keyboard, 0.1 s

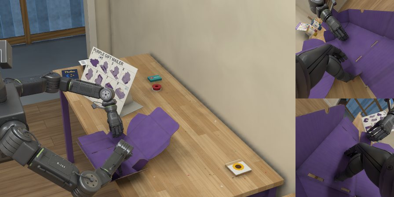R -142 1325 1638, 6 100 3, -36 0 93, 73, tips 11 -4 104, 17 81 107, 3 82 104, -10 84 102, -23 82 89. L -176 1266 1841, 0 99 10, -40 -9 91, 46, tips 11 -3 104, 18 -61 105, 3 -62 105, -10 -63 102, -23 -64 92. Base. Camera 2118, 0 50 87, 100 0 0

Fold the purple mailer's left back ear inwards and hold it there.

R> x4 thumb 0 -1 0 index 0 1 0 L> x16 thumb 0 1 0 index 0 2 0 middle 0 2 0 ring 0 2 0 little 0 2 0
